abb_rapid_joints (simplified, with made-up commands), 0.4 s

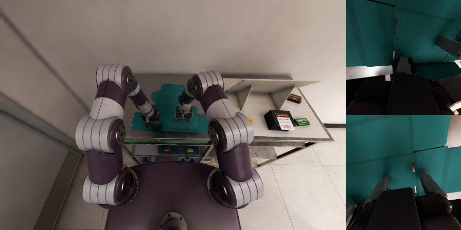R joints -17 49 22 85 -2 22 20, 477 -67 15, 4 0 -100, -3 -100 0, 85. L joints -4 40 25 97 41 25 -40, 428 101 43, -4 -27 -96, -10 -96 27, 0. Torso joints 824. Base. Head 0 57. Camera 11 1 786, 54 0 -84, 0 -100 0
T_ROB_R: MoveAbsJ [-16.6,49.0,21.6,85.0,-1.9,22.0,19.9], v10, fine, tool0;
T_ROB_R: g_MoveTo 84.9;
T_ROB_L: MoveAbsJ [-4.2,39.7,24.9,97.2,40.9,24.6,-40.3], v10, fine, tool0;
T_ROB_L: g_MoveTo 0.0;
Set_torso [823.5];
Set_base [0.0,0.0,0.0];
Set_head [0.0,56.9];

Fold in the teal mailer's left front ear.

T_ROB_R: MoveAbsJ [-16.7,49.9,21.9,84.6,-2.2,21.1,19.7], v10, fine, tool0;
T_ROB_R: g_MoveTo 85.0;
T_ROB_L: MoveAbsJ [-8.7,38.2,27.8,99.7,46.5,21.1,-38.1], v100, fine, tool0;
T_ROB_L: g_MoveTo 0.2;
Set_base [0.1,0.0,0.0];
